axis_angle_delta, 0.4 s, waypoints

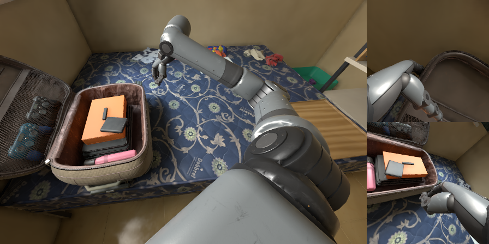R 583 -316 353, -18 -5 -98, 95 25 -19, 19, tips 47 68 102, 27 81 125, 6 125 118, -20 124 112. L 667 422 347, 90 -12 -41, 6 -92 39, 96, tips 17 13 122, 29 -105 124, 6 -107 125, -18 -107 121. Base. Head -38 50. Camera 110 -46 722, 51 -40 -76, -62 -79 0

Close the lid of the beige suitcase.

right position: 0.1 -0.1 -0.2; rotation: 0.84 0.54 0.02 0.1; gripper: 2.3; thumb: 0.8 0.3 -0.5; index: 0.0 0.0 0.0; middle: 0.0 1.5 -0.8; ring: -0.2 1.3 -0.9
left position: 0.1 -1.1 0.6; rotation: 0.82 -0.36 -0.45 2.3; gripper: 9.3; thumb: 0.0 -0.8 0.2; index: 0.0 0.1 0.1; middle: 0.0 0.8 0.0; ring: 0.1 0.8 0.0
base: 0.0 0.0 0.0
head: 0.1 0.0
